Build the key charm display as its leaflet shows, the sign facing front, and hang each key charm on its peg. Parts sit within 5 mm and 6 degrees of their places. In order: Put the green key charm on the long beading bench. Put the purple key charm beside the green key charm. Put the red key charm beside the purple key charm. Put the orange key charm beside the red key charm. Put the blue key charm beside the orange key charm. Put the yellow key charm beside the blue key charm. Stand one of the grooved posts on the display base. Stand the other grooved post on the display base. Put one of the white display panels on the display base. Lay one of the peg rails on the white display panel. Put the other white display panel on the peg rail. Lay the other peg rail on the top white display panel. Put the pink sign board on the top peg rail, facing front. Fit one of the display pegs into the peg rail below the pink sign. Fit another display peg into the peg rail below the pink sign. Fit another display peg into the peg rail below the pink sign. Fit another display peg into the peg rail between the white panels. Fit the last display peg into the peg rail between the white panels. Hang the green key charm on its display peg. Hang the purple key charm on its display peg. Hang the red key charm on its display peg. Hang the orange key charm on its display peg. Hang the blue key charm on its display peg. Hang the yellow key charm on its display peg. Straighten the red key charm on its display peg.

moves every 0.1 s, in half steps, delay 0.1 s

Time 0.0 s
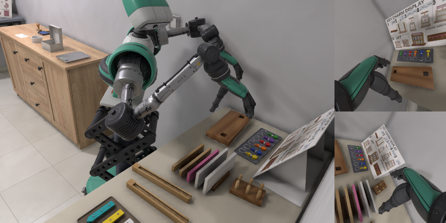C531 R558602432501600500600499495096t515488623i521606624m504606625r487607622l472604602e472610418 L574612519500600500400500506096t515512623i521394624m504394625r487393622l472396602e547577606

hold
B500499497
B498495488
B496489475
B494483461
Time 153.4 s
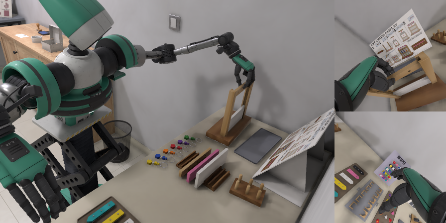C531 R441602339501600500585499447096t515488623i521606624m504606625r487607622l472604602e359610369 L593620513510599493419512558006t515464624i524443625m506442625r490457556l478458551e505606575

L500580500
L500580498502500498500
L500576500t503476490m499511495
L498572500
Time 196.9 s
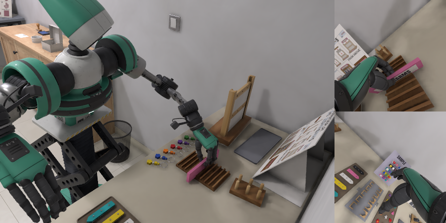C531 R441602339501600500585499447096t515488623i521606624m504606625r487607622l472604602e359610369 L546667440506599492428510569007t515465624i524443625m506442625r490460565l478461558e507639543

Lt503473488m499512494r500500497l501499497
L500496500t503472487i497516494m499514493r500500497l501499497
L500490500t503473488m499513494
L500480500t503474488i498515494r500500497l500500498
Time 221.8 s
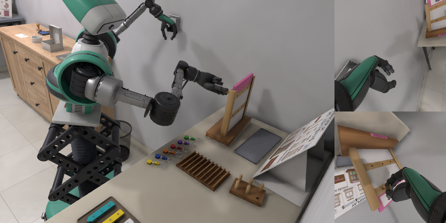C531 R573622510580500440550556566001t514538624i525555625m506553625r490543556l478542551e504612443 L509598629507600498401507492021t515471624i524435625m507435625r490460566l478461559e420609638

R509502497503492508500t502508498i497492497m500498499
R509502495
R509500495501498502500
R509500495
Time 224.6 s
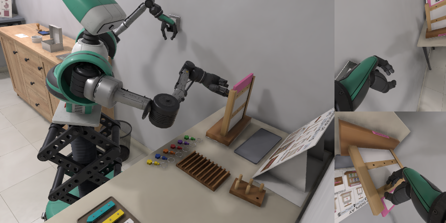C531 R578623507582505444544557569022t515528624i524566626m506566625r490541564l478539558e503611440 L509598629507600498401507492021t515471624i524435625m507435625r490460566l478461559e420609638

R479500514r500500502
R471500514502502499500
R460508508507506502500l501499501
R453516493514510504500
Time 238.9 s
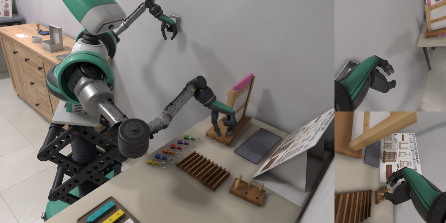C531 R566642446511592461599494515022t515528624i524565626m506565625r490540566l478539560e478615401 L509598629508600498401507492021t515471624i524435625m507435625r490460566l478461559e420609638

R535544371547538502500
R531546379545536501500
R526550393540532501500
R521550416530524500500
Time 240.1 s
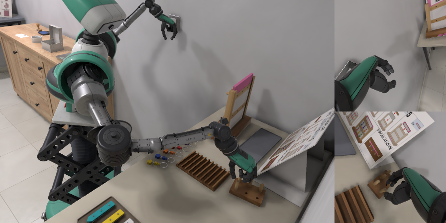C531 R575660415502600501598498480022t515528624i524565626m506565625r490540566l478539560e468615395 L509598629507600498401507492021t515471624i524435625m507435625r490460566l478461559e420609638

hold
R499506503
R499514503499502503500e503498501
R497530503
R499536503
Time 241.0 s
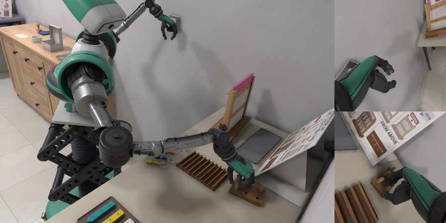C531 R574668415500600500598500479022t515528624i524565626m506565625r490540566l478539560e469617396 L509598629507600498401507492021t515471624i524435625m507435625r490460566l478461559e420609638

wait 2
Rt500504500i500494500m500495500
hold
Rt500504500i500494500m500495500
Rt500504500i500494500m500495500
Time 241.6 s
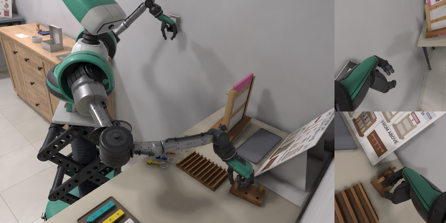C531 R574668416500600500598500479014t515531624i524560626m506561625r490540566l478539560e469617396 L509598629507600498401507492021t515471624i524435625m507435625r490460566l478461559e420609638

Rt500504500i500494500m500495500
Rt500504500i500493499m500495500
Rt500504500i500494499m500495500
Rt500501500i499498500m500499500
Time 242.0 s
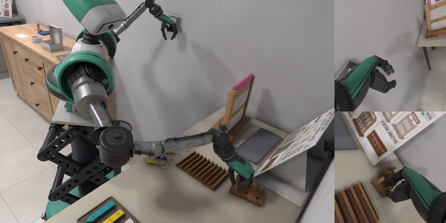C531 R574668416500600500598500479005t515535625i524554626m506556626r490540566l478539560e469617396 L509598629507600498401507492021t515471624i524435625m507435625r490460566l478461559e420609638

Rt500507498i499498499m500498498r500501499l501500499
Rt501512496i498496498m500496497r500500497l501500497
Rt501515495i498494497m500494496
Rt501513495r500500497l501500497
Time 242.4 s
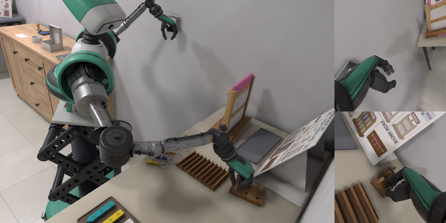C531 R574668416500600500598500479003t515537624i524553625m506556625r490540564l479539558e469617396 L509598629507600498401507492021t515471624i524435625m507435625r490460566l478461559e420609638

Ri498493498m500492497r500500497l501501497
Rt501513496
R500498500r500500497l500500498
R500494500m499492496r500501497l500500498
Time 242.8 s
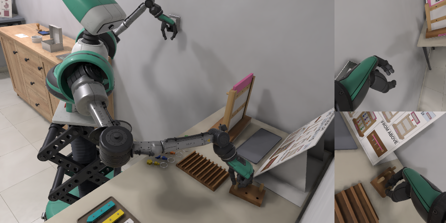C531 R575668416500600500598500479002t515537624i523553626m507556625r490540561l479540554e469617396 L509598629507600498401507492021t515471624i524435625m507435625r490460566l478461559e420609638

R498488501
R498480501
R496468506498498501500r500501498l500501499
R491454512496494501500
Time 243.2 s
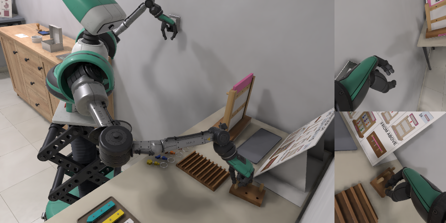C531 R574666416500600500598500479002t515537624i523553626m506555625r490541558l479540553e468616395 L509598629507600498401507492021t515471624i524435625m507435625r490460566l478461559e420609638

R482436521492488503500
R471418532488482502500r500501499l500501499
R462404541484478503500
R454392550480474505500
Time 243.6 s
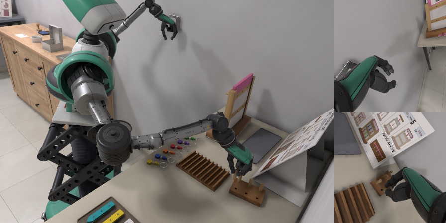C531 R570652420500600493599499488002t515537624i523553626m506555625r490542557l478541551e467611393 L509598629507600498401507492021t515471624i524435625m507435625r490460566l478461559e420609638

R452388555479470505500r499501499
R450386558477468506500
R455392565475466507500
R465400574472464506500e547486526
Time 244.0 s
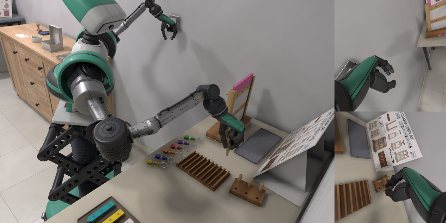C531 R560629431500597478600502508002t515537624i523553626m506555625r490543556l478542551e470607394 L509598629507600498401507492021t515471624i524435625m507435625r490460566l478461559e420609638

R476412587470462504500
R486424598466460501500
R496436608462456501500
R504446613460454499500
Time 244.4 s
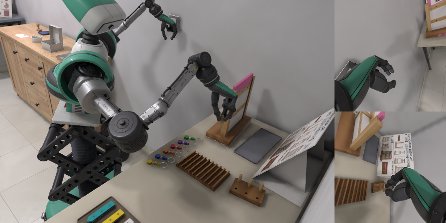C531 R555612448508590458594507533002t515537624i523553626m506555625r489543556l478542551e484605404 L509598629507600498401507492021t515471624i524435625m507435625r490460566l478461559e420609638

R510456619457454498500
R514462622456456496500
R516470624455458493500e559466589
R521476624456458490500e548464589
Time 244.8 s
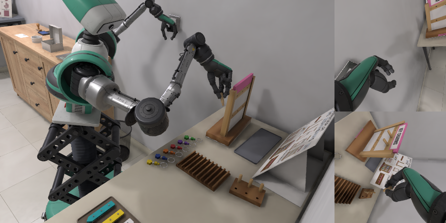C531 R558603471526573437580520557002t515537624i523553626m506555625r489543556l478542551e498600422 L509598629507600498401507492021t515471624i524435625m507435625r490460566l478461559e420609638

R526486622456458490500e540468590
R530498621458462489500
R537518616457464488500
R542536612461468486500
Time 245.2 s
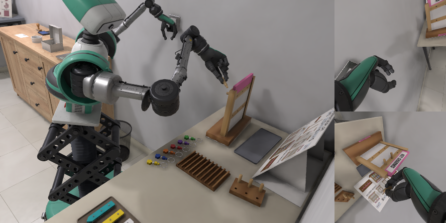C531 R564600496549549428565535568002t515537624i523553626m506555625r489543556l478542551e505594441 L509598629507600498401507492021t515471624i524435625m507435625r490460566l478461559e420609638

R549552608463470486500
R552564605464472483500
R554572600464474483500
R555576595467476484500
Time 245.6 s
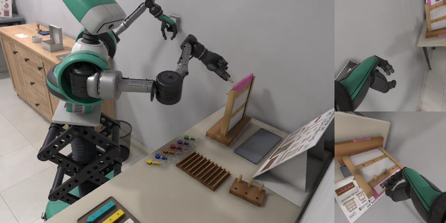C531 R574609518567523429556547568002t515537624i523553626m506555625r489543556l478542551e506596459 L509598629507600498401507492021t515471624i524435625m507435625r490460566l478461559e420609638

R554568581470478487500
R554558562475480490500
R549542536482484491500
R543528512490490495500e494506525
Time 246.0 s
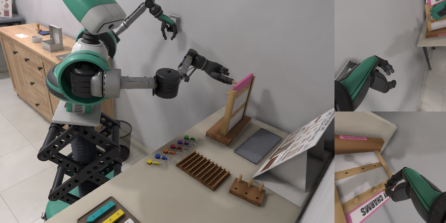C531 R585621534577503436552557564002t515537624i523553626m506555625r489543556l478542551e504600474 L509598629507600498401507492021t515471624i524435625m507435625r490460566l478461559e420609638

R533516497495494498500
R522508490
R512504492
hold
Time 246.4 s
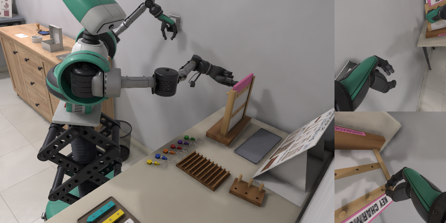C531 R591623534579498439551558564002t515537624i523553626m506555625r489543556l478542551e504600476 L509598629507600498401507492021t515471624i524435625m507435625r490460566l478461559e420609638

hold
hold
hold
R501502497505498502500
R502502495508496506500
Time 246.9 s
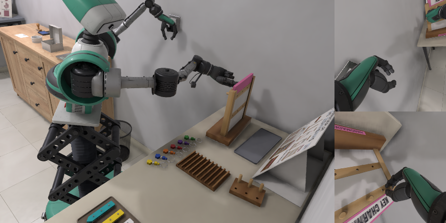C531 R592624534579499439550558564002t515537624i523553626m506555625r489543556l478542551e504601475 L509598629507600498401507492021t515471624i524435625m507435625r490460566l478461559e420609638

R506500492508496506500i499494497
R506500492
R508500493503500501500
R508500493t501513495i499495498
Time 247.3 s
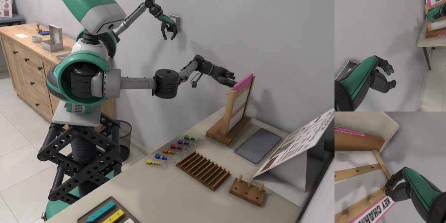C531 R593624532580504441547557568002t515537624i524552625m506555625r489543556l478542551e505601472 L509598629507600498401507492021t515471624i524435625m507435625r490460566l478461559e420609638

R508500493
R508500493
R511500490
R499500498
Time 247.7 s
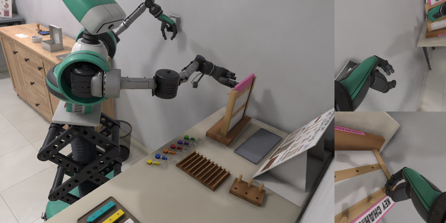C531 R594624532580504441547556568001t515538624i524552625m506556625r489543556l478542551e505601472 L509598629508600498401507492021t515471624i524435625m507435625r490460566l478461559e420609638

hold
hold
hold
hold
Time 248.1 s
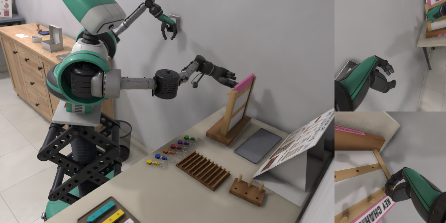C531 R594624532580505441547556568001t516538623i524552625m506556625r489543556l478542551e505601472 L509598629507600498401507492021t515471624i524435625m507435625r490460566l478461559e420609638

hold
hold
R503500497
R505498496
R506498494i498496499m499491496
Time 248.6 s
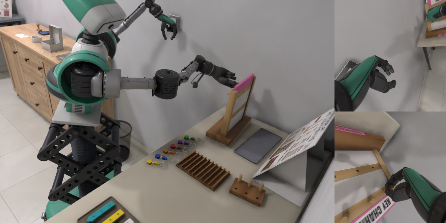C531 R594624532580504441547556568001t516538623i524552625m506556625r489543556l478542551e505601472 L509598629508600498401507492021t515471624i524435625m507435625r490460566l478461559e420609638

R509500490
R511500488
R499500498
hold
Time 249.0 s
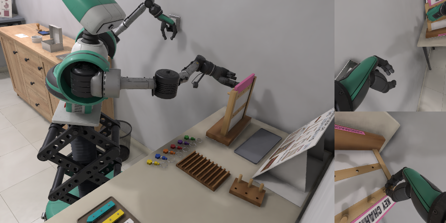C531 R594624531580504441547556568000t516538623i524552626m505555625r489543556l478542551e505601472 L509598629508600498401507492021t515471624i524435625m507435625r490460566l478461559e420609638

hold
hold
hold
hold
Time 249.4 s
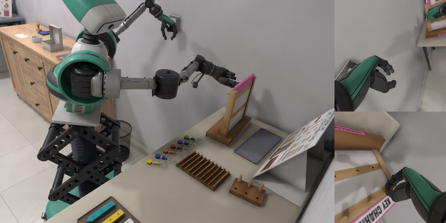C531 R594624532580504441547556568000t516538623i524552626m505556625r489543556l478542551e505601472 L509598629508600498401507492021t515471624i524435625m507435625r490460566l478461559e420609638

R500500500
R496500501t500510497i499495498m501491496
R491500505
R488500508
R489498510
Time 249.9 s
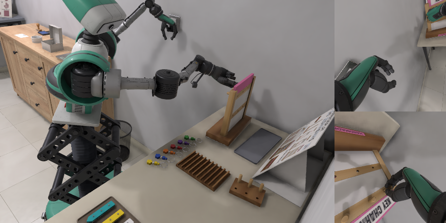C531 R592624533580504440547556568001t516538624i524552625m506556625r489543556l478542551e505601472 L509598629507600498401507492021t515471624i524435625m507435625r490460566l478461559e420609638

R490498508
hold
hold
R500500500
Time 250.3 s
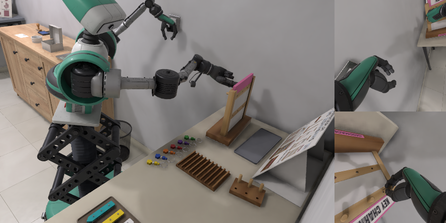C531 R591624534580504440547556568001t516538624i524552625m506556625r489543556l478542551e504601473 L509598629507600498401507492021t515471624i524435625m507435625r490460566l478461559e420609638

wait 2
R501498497497496499500
R502498495494492496500
R506498492494490494500
R506500492496490495500
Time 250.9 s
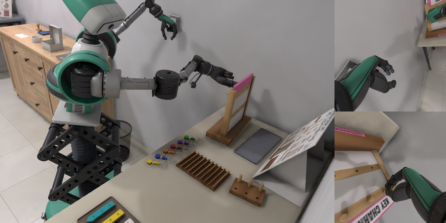C531 R592624533583501444546557568001t516538624i524552625m506556625r489543556l478542551e505601470 L509598629507600498401507492021t515471624i524435625m507435625r490460566l478461559e420609638

R507500491497494497500
R508500493
R510498492
R508498493i499497499m499491495
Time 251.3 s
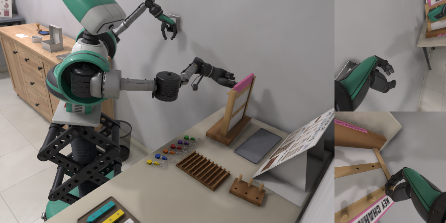C531 R594624532584499446545558569001t516538624i524552625m506556625r489543556l478542551e505601468 L509598629507600498401507492021t515471624i524435625m507435625r490460566l478461559e420609638

R509500490
R510500492
R508500493t499509497i499497499
R505498496t499506498i499498499m500493496
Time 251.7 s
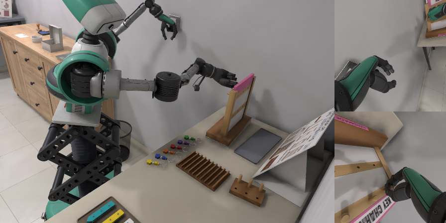C531 R596624530584499446545558568001t516538624i524552626m505555625r489543556l478542551e505601468 L509598629507600498401507492021t515471624i524435625m507435625r490460566l478461559e420609638

R503500497500498500500
hold
Rt499507498
hold
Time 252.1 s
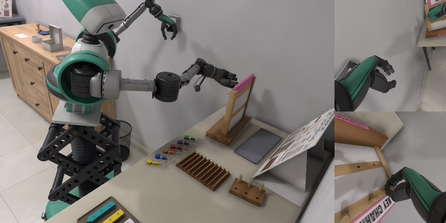C531 R596624530585499447544558569001t516537624i524552625m505555625r489543556l478542551e505601467 L509598629508600498401507492021t515471624i524435625m507435625r490460566l478461559e420609638

hold
Rt499504499i500499500m500497499
Rt500501500i500501500m500500501
Rt500499500m500501500
Rt500498500i500502500m500501500
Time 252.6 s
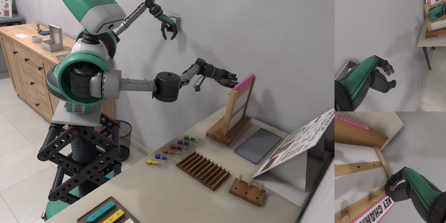C531 R596624530585499447544558569003t516536624i524553625m505556626r489543556l478542551e505601467 L509598629508600498401507492021t515471624i524435625m507435625r490460566l478461559e420609638

Rt500498500i500502500m500502499
Rt500497500i500503500m500503500
R500498500t500492500i500511500m500509500r500500503l501498502
R500498500t500493500m501507500r500499504l501497503
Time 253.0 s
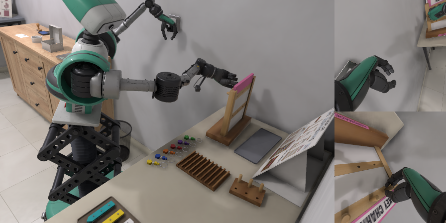C531 R596624530585499447544558569012t515532624i524558625m505561625r489543557l478541551e505601467 L509598629507600498401507492021t515471624i524435625m507435625r490460566l478461559e420609638

Rt500496500r501497505l500498505
Ri499503500m501501500r500498505
R496500501r500500504l501500502
R493500505r500501503l501500502
